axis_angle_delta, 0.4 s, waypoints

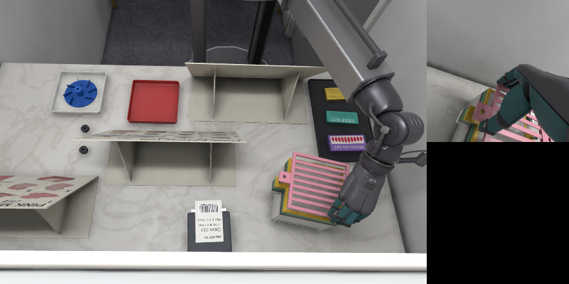R 907 188 203, -1 -1 -100, 93 -38 0, 84, tips 16 -4 123, 21 93 122, 4 96 123, -13 99 120, -27 89 104. Base. Camera 1035 -166 902, -40 4 -92, 3 100 3

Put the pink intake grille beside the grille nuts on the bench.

position: -3.3 -9.6 11.2; rotation: 0.89 -0.14 0.44 2.4; gripper: 6.9; thumb: 0.1 6.7 -1.7; index: -0.1 -3.9 -0.2; middle: 0.1 -2.3 -0.2; ring: 0.1 -0.9 0.1; little: 0.0 0.0 0.0
base: 0.0 0.0 0.0
